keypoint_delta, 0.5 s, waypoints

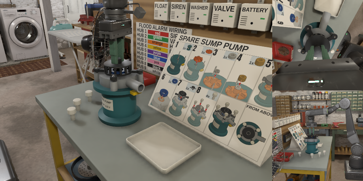R -61 186 668, 0 100 0, -49 0 -87, 24. Base. Camera 396, 0 41 91, 100 1 0

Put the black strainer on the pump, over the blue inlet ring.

R499505500506499509495499490 B500500500
